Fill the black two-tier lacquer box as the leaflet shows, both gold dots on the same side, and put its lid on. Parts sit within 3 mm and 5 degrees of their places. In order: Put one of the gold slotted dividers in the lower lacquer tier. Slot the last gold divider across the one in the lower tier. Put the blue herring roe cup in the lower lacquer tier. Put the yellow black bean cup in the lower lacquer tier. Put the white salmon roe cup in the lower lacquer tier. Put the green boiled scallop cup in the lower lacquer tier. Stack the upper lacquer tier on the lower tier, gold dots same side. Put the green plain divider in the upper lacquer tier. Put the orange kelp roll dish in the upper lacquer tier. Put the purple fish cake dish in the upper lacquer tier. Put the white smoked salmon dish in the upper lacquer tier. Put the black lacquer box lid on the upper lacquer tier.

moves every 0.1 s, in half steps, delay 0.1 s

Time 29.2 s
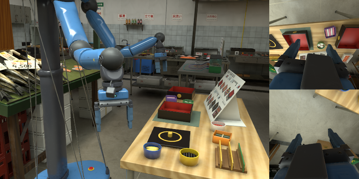C514 R486581429505600492598497521094e443523502 L550570647511599489555503583094e469540662

hold
R499500502500504500500 L504496506502504501500
R499498502502510501460 L509488513503508504460
R500498504504516500460 L515490525504514506460
R499498506506524501460 L521500539506522510460
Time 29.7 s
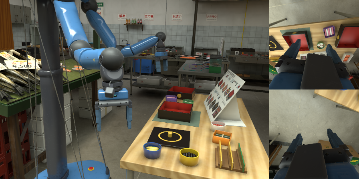C514 R486580429505600494599496514075e443523502 L552568650508599490560503580077e472537663

R498500508506532501460 L521510550510526511460
R498498508506534501460 L515516556515530511464
R497498510509536500473 L505520560515532511500
R497496510509538500500 L495522562515532511500
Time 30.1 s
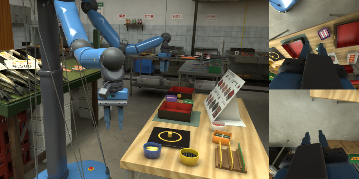C514 R486580431503600498599497489020e444522501 L555572662497600499576503564026e479533665

R497498510507536499500 L486522562517532510500
R497498510508536497500 L480520561518532509500
R497498510508536497500 L472520562518530509500
R498498508508536497500 L470520563518530509500
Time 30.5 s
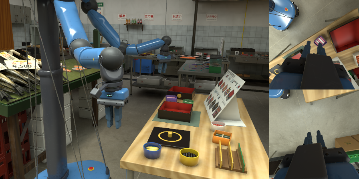C514 R485580433505600503592497461020e443522501 L551577676491599513590502545026e477534668

R500500509508536497500 L468518562519532507500
R500498509506536496500 L466516561520532505500
R500498509506536496500 L465516563521532503500
R501498507507536495500 L467514564521532503500
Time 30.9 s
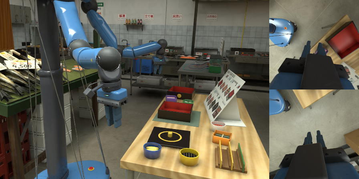C514 R486580435509599506578497437020e442523501 L544581690492595529598501522026e470539669

R501498507507536495500 L468514562521532503500
R500498509505536494500 L470514563520532501500
R498498508505536494500 L472516564520532501500
R499498506505536494500 L474516563521532499500
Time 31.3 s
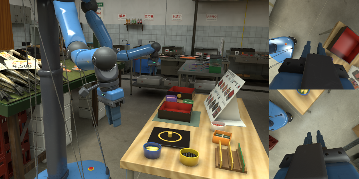C514 R486580436515599508557497418020e439525503 L537584704500590544600501497026e458545671

R501498507505536494500 L477516562519532498500
R501498507503536493500 L480516561517532497500
R502496505503536493500 L484516561518532495500
R501498507503536493500 L487514560519532493500
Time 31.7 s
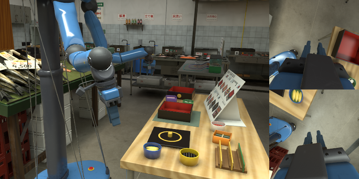C514 R486579438522597505532498405020e437529506 L533588717515583554596501473026e446549672

R502498505502536492500 L488514558517532493500
R500498504502536492500 L490514557517532493500
R500498504502536492500 L494510555516530490500
R500498504502536492500 L495506548513528491500
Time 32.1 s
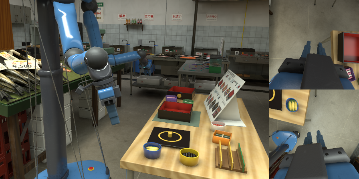C514 R486579439529596500504498400020e434533510 L531591730533574558587500451026e436552672

R500498504500536491500 L495500538510522494500
R500498504499536493500 L499492526507514495500
R500500504499536493500 L500492513504508495500
R501498503497536492500 L500496504
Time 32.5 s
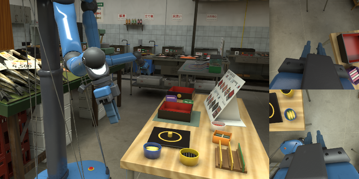C514 R486578440533594490476498403020e431538516 L530590736543570558580500440026e431552671

R500498504497536492500
R500498504497536492500
R498498504497536492500
R498496504496536494500
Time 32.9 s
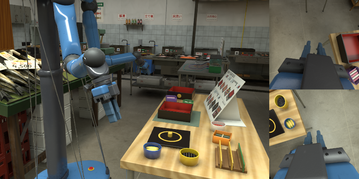C514 R486578441535591479450499413020e429542522 L530590736543569558580500440026e431552671

R498498504496538494500
R498498504495536493500
R496498503495536493500
R496498503494536495500
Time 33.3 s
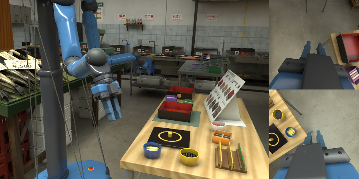C514 R486578441531589466428499431020e428545528 L530590736543569558580500440026e431552671

R496498503494536495500
R496498503494536495500
R496496503494536495500
R496498505493536497500
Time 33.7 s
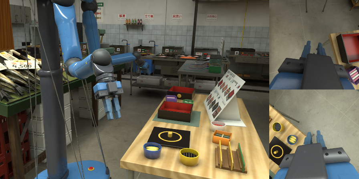C514 R485577442524586454412499453020e428546533 L530590736543569558580500440026e431552671

R494498504493538497500
R494496504493538497500
R494498504492536498500
R493498505492536498500
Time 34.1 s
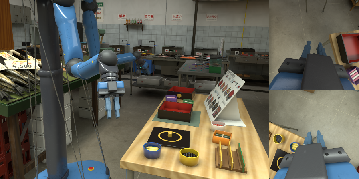C514 R484576443511582445402500480020e429547536 L530590736543569558580500440026e431552671

R493498505492536498500
R493498505493536501500
R493496505493536501500
R495496506491536500500
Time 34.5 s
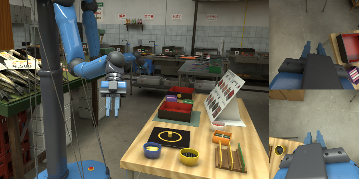C514 R482576444495579439400500508020e431547537 L530590736543569558580500440026e431552671

R493498505493536501500
R492498507493536501500
R494496508492534503500
R493496505494532504500
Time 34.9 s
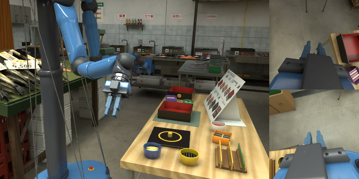C514 R481575446477575438406500534020e436545535 L530590736543569558580500440026e431552671

R496498505495524502500
R496500505497516501500
R496498503499510502500
R499498502500504500500
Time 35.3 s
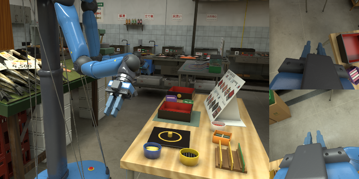C514 R480575446468573440412500547020e439543534 L530590736543569558580500440026e431552671

hold
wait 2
B501500501
B505499503
R500500500 B509497507
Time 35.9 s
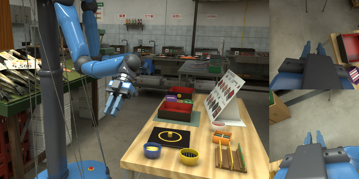C514 R480575447468573440412500547020e440543534 L530590737543569558580500440026e432552671

B514496511
B518495514
B523494516
B526492519
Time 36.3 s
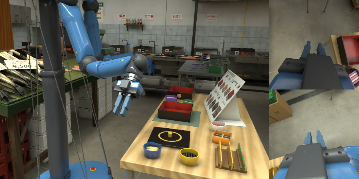C514 R493575447470573439410500544020e451544533 L532590739541569559582500443026e437552669

B529492521
B531491524
B534491525
B536490527
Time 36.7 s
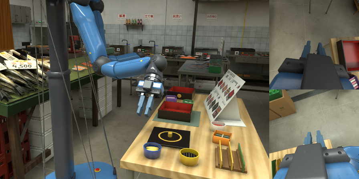C514 R517575449475573437407500537020e470543531 L536590742537569562586500449026e446552667

B537491527
B537490528
B537490528
B536490527
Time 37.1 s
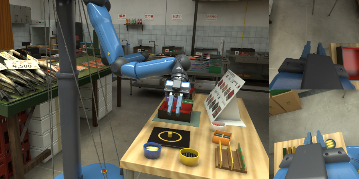C514 R547575454480573435404500529020e493543532 L541590748531569565590500456026e458552665

B535491526
B533491525
B530492523
B527493520
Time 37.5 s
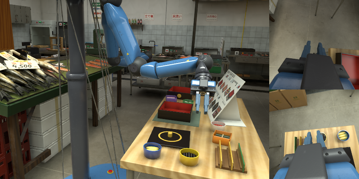C514 R573575460485573434402500522020e513543534 L545590753526569567593500464026e468552664

B524493518
B521494516
B517495513
B512497509
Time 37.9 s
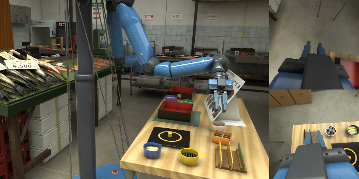C514 R591575466489573433401500517020e526543537 L547590757523569568595500469026e474552664

B507498505
hold
hold
hold
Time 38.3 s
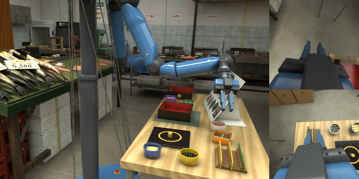C514 R596575468489573433401500515020e528543537 L548590758522569569595500470026e476552664

hold
hold
hold
R502504501 L502504501
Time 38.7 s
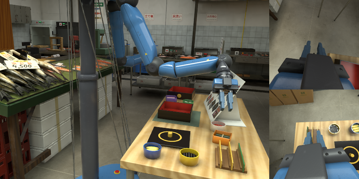C514 R595575468490573433401500515020e528543537 L547590758522569569595500470026e476552664

R500514500e500516500 L500514500e500516500
R498530499e500534500 L498530499e500534500
R498544499e500544500 L498544499e500544500
R500552500e497544501 L500552500e500542500
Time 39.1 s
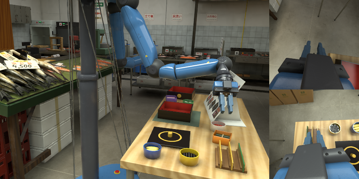C514 R595580468490573433401500515020e528549537 L548595758522569569595500470026e476558664

R500550500e499542502 L500550500e500542500
R500542500e500542500 L500542500e500540500
R500540500e500540500 L500540500e500540500
R499538502e500540500 L500538500e500540500
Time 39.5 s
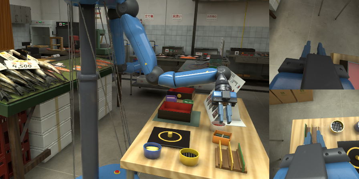C514 R595591468489573433401500515020e528559537 L548605758522569569595500470026e476567664

R497536501e500540500 L498536499e500540500
R498526499e501540498 L500526500e500540500
R500512500
L500500500
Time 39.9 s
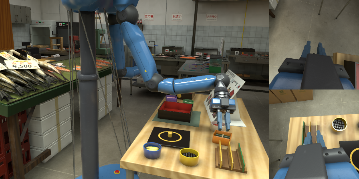C514 R595598468489573433401500515020e528566537 L548612758522569569595500470026e476575664

hold
hold
hold
R499508502498506499500
